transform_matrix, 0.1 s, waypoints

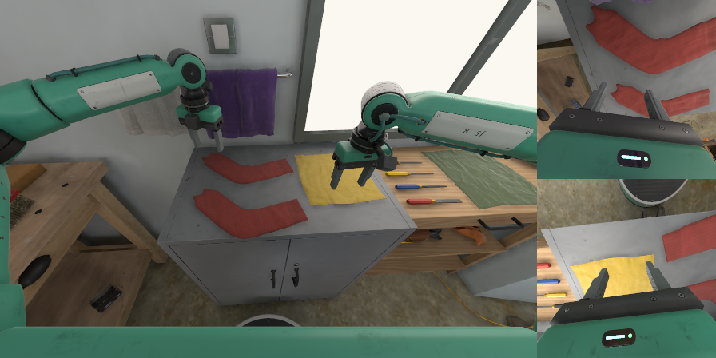R 471 -215 1022, 0 0 -100, -14 99 0, 69. L 604 186 1052, 1 0 -100, -28 -96 0, 69. Base. Head 0 45. Camera 137 0 1372, 71 0 -71, 0 -100 0
right matrix: -0.990 -0.144 -0.005 0.471 -0.144 0.990 -0.002 -0.215 0.005 -0.002 -1.000 1.022; gripper: 0.069
left matrix: 0.960 -0.281 0.006 0.604 -0.281 -0.960 -0.002 0.186 0.006 0.000 -1.000 1.052; gripper: 0.069
base: 0.000 0.000 0.000
head: 0.000 0.785

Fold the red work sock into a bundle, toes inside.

right matrix: -0.983 -0.183 -0.006 0.461 -0.183 0.983 0.000 -0.155 0.006 0.001 -1.000 1.002; gripper: 0.057
left matrix: 0.889 -0.458 -0.003 0.564 -0.458 -0.889 -0.002 0.196 -0.002 0.003 -1.000 1.012; gripper: 0.057
head: -0.011 0.783
